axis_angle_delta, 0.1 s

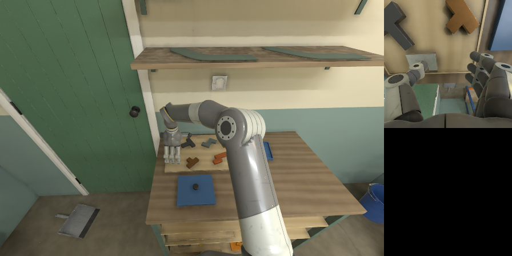R 602 355 68, 0 0 -100, -99 -10 0, 95, tips 0 -60 176, 30 58 178, 0 58 178, -30 58 178. Base. Camera 25 169 736, 77 11 -63, 14 -99 0

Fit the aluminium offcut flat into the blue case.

position: 0.3 0.1 0.3; gripper: 9.6; thumb: 0.0 0.0 0.0; index: 0.0 0.0 0.0; middle: 0.0 0.0 0.0; ring: 0.0 0.0 0.0
base: 0.0 0.0 0.0
